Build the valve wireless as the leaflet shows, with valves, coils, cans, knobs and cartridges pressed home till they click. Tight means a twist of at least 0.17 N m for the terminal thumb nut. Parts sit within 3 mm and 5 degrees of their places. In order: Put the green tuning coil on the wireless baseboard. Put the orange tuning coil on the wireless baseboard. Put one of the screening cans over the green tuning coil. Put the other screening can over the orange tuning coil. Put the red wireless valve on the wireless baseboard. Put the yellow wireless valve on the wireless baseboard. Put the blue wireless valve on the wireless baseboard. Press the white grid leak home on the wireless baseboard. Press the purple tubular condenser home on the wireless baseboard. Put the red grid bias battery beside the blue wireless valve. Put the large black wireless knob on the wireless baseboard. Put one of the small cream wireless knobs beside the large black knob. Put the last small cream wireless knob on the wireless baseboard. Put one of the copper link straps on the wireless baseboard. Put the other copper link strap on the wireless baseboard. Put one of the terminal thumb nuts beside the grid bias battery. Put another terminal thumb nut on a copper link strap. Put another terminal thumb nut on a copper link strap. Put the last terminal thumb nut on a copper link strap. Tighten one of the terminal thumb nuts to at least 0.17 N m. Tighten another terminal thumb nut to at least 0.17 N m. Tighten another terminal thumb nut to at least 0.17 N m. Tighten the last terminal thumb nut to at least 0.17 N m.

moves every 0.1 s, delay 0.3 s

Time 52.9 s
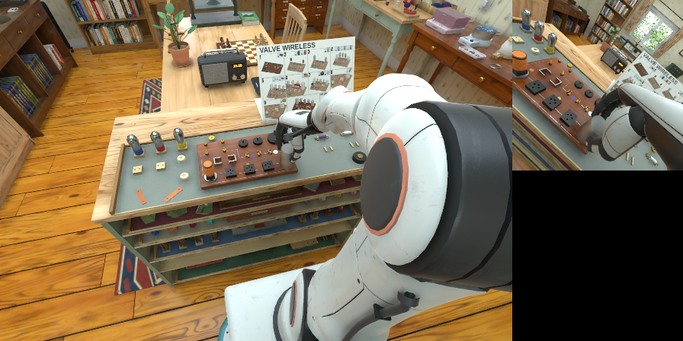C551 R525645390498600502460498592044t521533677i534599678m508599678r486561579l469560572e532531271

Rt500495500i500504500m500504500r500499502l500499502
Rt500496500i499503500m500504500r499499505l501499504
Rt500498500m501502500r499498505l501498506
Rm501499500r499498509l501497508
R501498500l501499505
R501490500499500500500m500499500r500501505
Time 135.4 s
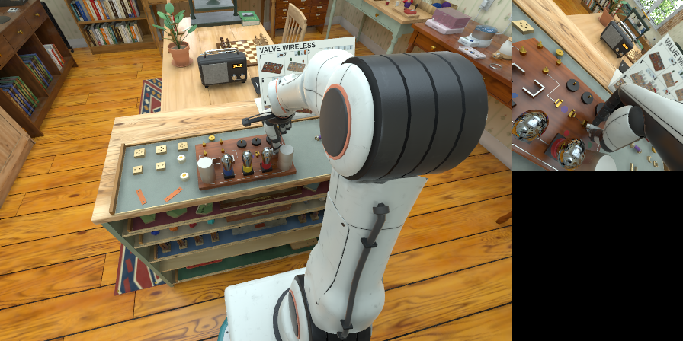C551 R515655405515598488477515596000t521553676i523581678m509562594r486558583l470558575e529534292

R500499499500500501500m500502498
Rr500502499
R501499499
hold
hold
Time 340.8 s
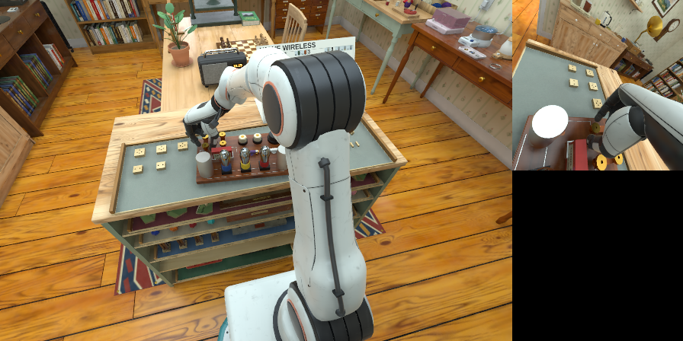C551 R451655406500600500407500537018t521539677i522595678m509562604r486556592l470554582e517543312

R522483510500478500500t501505500i500497501
R530490514500473500500
R532498513499473500500t500505500i500495500
R526505510498478500500t500502499i500496499
R515508506498486499500t500508498i501491498m500500498r500500497l501500498
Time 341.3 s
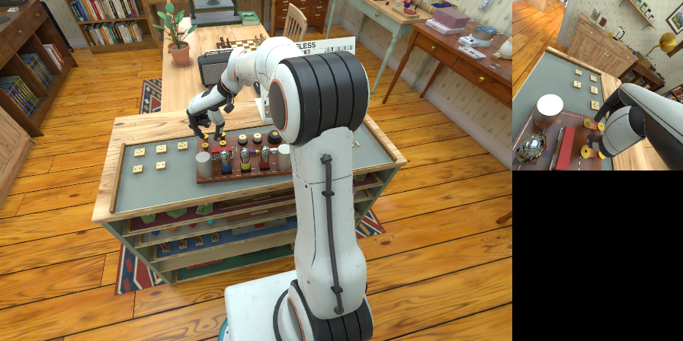C551 R456646409500600501402500519017t521540677i522595678m509561605r486557594l470556584e519544315

R506507502499493499500t500501500i500498500m500501500r499500500l501500500
R502504499t500505499i500494499m500500498r500500498l500500499
R501501499t500496501i499502501m500500501r500500501l500500501
Rr500500501l500500501
R500500499
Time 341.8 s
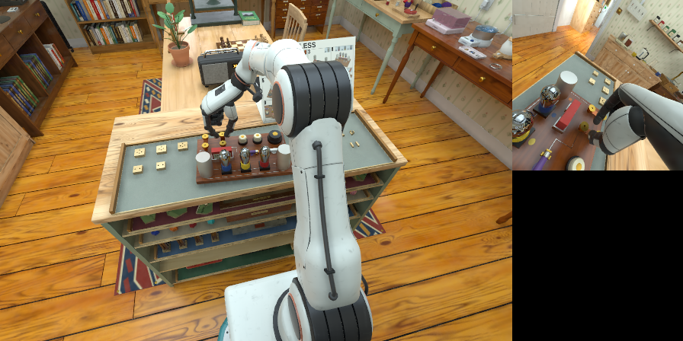C551 R467648414499600500401499485005t522548676i522587678m509562604r486557593l470556584e520553327

hold
Ri500501500
hold
R501501499
R501506499
R501511499
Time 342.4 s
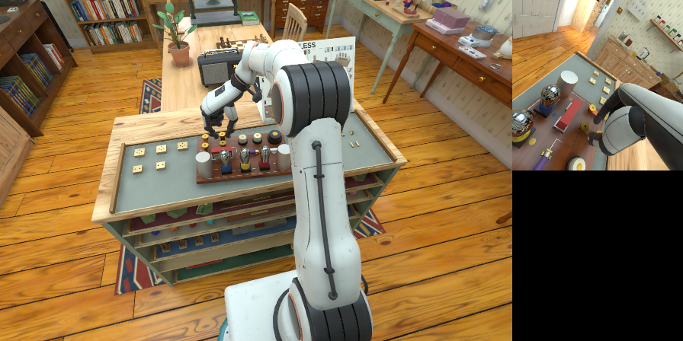C551 R467649414500600500401500485009t522545677i522588678m509562605r486557594l470555585e520553327

R501513499
R497510499
R488504498
R486500495
R497499492
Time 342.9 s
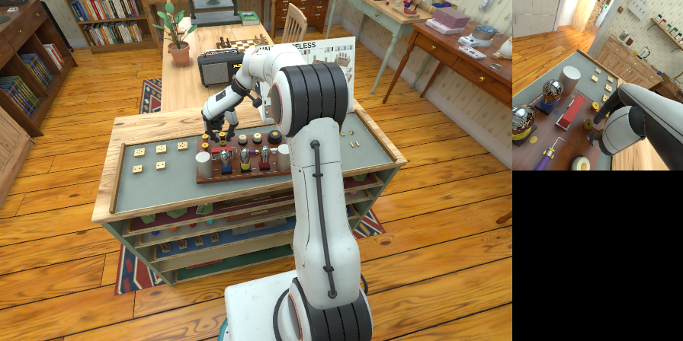C551 R467654413500600500401500485009t522545677i522588678m509562605r486557594l470555585e520554328

R507499488
R507499482t503503500
R503499479t506503500
R497499480t508507499
R500499486t508511498
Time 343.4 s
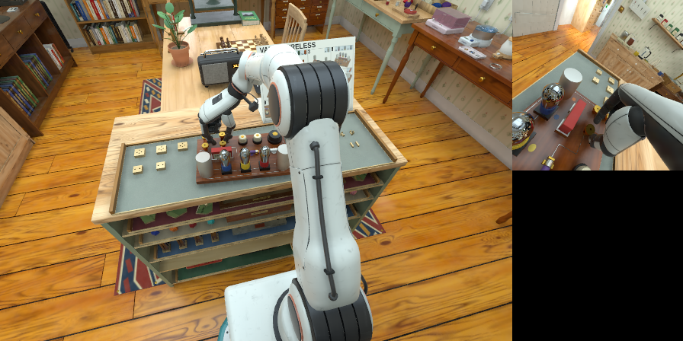C551 R465654410500600500401500485012t516541677i522588678m509562605r486557594l470555585e519553326

R520500496t504512498
R531499504t501508498
R516499508t498500500
R498499511t497497501
R494499517t497496501i499498499
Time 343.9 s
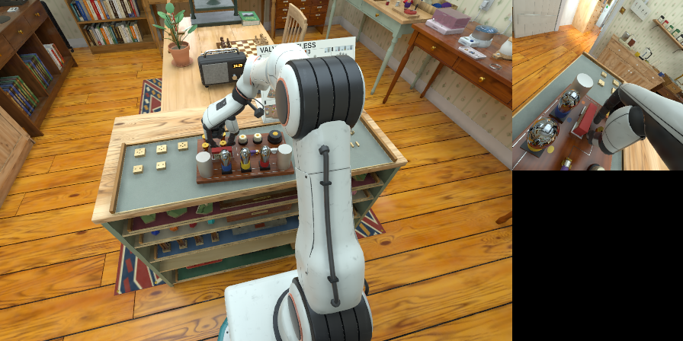C551 R470654405500600501401500485006t524548676i522588678m509562605r486557594l470556585e521548321

R500499521i499497499
R507500519i499493498
R502499512t500499500i500491498
R481499502i501491498
R471499494i500493499
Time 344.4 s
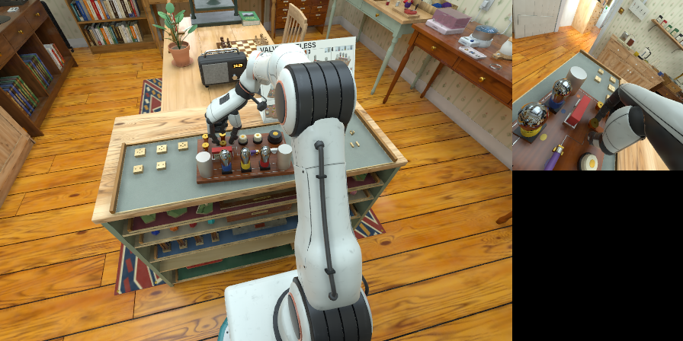C551 R470654412500600499401500485011t521545677i521594679m509562605r486557594l470556585e521552327

R486499490i499500500
R504499488i499503501
R507500482t503504499
R503499479t504504499
R496499480t507507499i500501500
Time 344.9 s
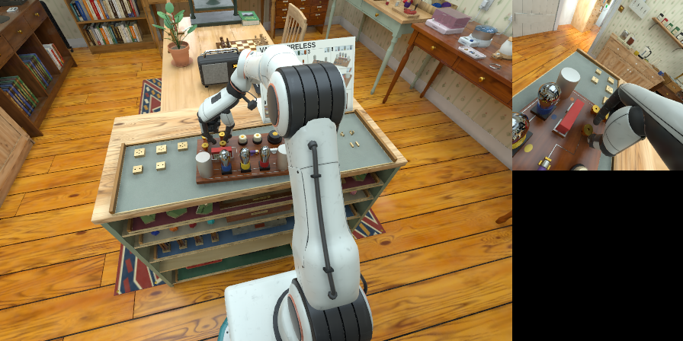C551 R464654411500600500401500485011t518541677i522585678m509562605r486557594l470556585e518554327

R500499486t507510499
R520499496t504512498
R530499505
R516499508t499500500
R498500511t498497501
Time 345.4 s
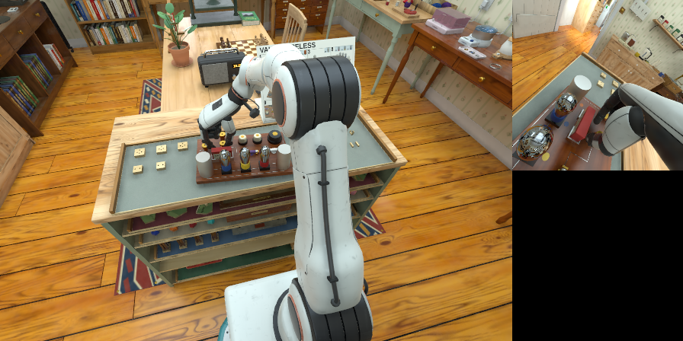C551 R466654404500600500401500485008t523545677i522588678m509562605r486557594l470556585e520548322

R495500517t497496501
R500499521i499497499
R506499519
R502499512i500491498
R482499502i501491498
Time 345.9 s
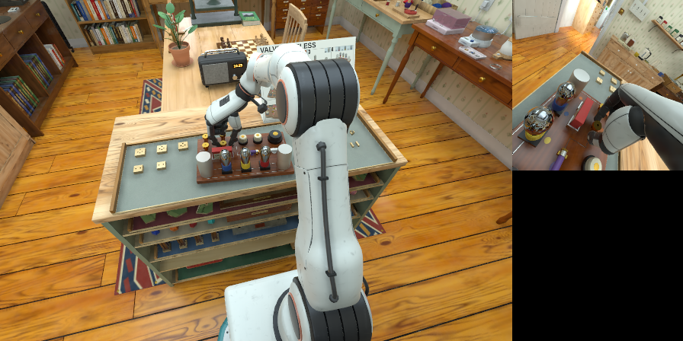C551 R470654410500600499401499484011t522545677i522594679m509562605r486557594l470556585e522551325

R471499494i500493499
R485500490i500499500
R504499488i500503501
R507500483t503503499
R502499479t505504499
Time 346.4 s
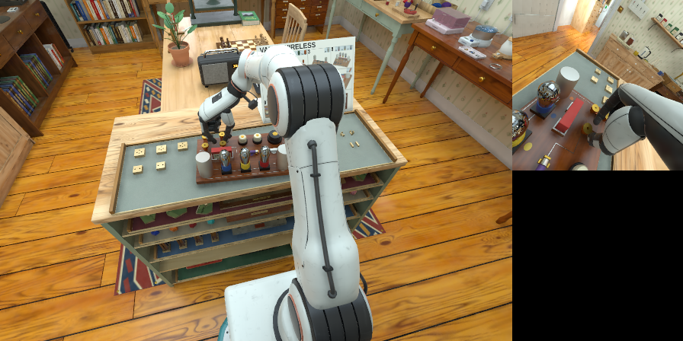C551 R463654412500600500401500485010t520541677i522585678m509562605r486557594l470556585e519554328

R496499480t507506499
R500499486t508510499
R520499496t504512498
R530499504t502508498
R516499508t498500500
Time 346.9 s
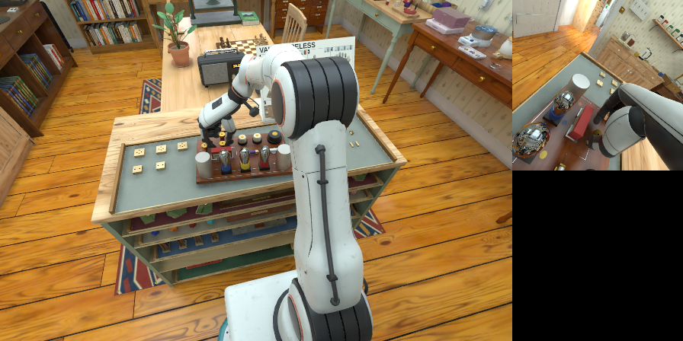C551 R464654404500600500401500485014t522539678i522588678m509562605r486557594l470556585e519549322

R498500511t497497501
R494500517t497496501i499498499
R499499521
R506499519i499494498
R502499512i500492498
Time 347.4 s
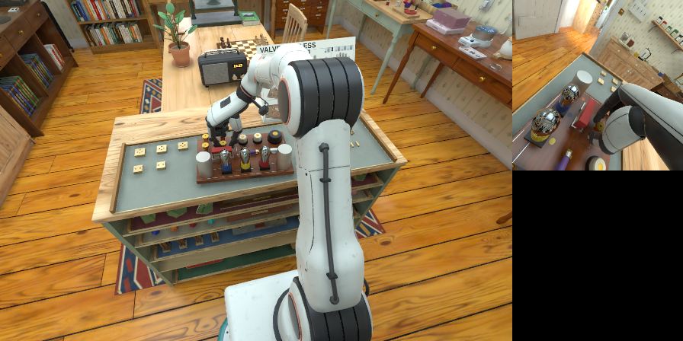C551 R470654407499600499401499485009t522546677i523592679m509562605r486557594l470556585e522550324

R482499502i500491498
R471499494
R486500491i500499500
R503499488i500502501
R507499482i500503501
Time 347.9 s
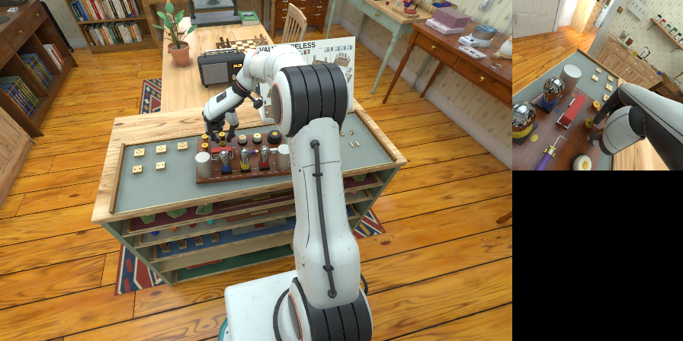C551 R465654413500600499401500485008t521545677i522586677m509562605r486557594l470556585e520554329

R502499479t505503499
R496500481t508506499
R493499485t508510499
R494499492t505512498
Rt501510498
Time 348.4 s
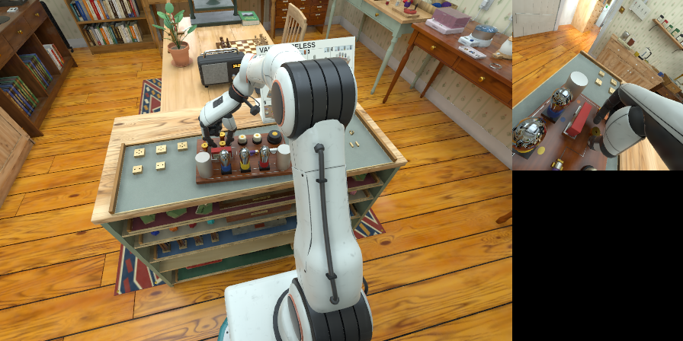C551 R465654406500600501401500485016t518537678i522588678m509562605r486557594l470556585e519550323

hold
Rt497499500
R509499500
R527499503t497496501
R533499507t497496501
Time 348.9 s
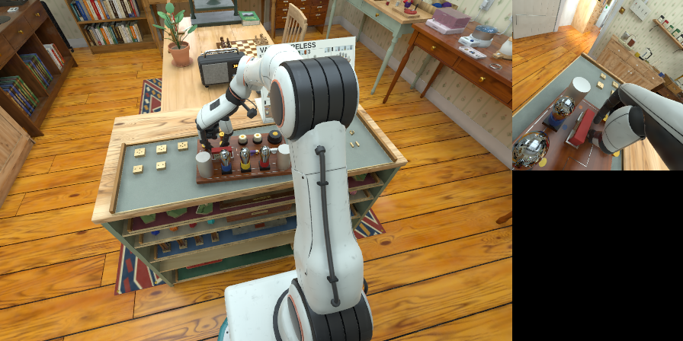C551 R463654403500600500401500485004t525549676i522588678m509562605r486557594l470556585e519549321

R516499508t498497501
R498500511
R494499517t500499500i499497499
R499499521i498496499
R506499519i499492498
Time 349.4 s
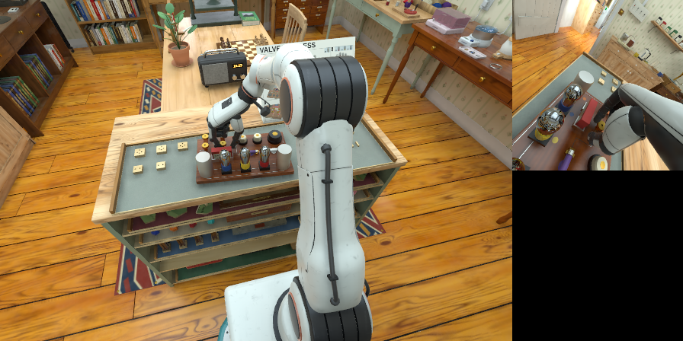C551 R471654406499600499401499485010t521545677i523591679m509562605r486557594l470556585e522549323

R502500512i500490498
R481499502i501490498
R471499494i500492498
R485499490i499499500
R503499488i499503501
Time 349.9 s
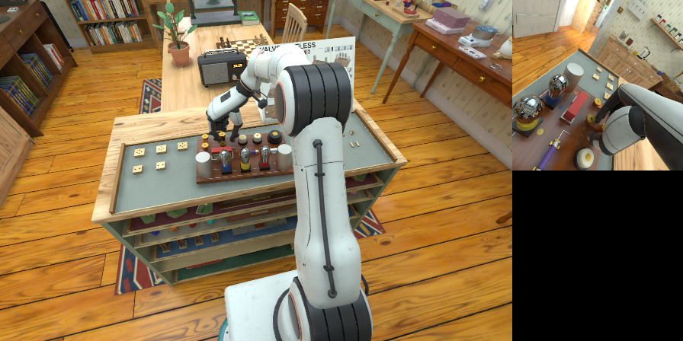C551 R469654414500600499401499485009t521544677i522588678m509562605r486557594l470556585e521554329

R507500483t503504500
R502499479t505504499i500503500
R496499480t507506499
R500499486t507510498
R520499496t504511498
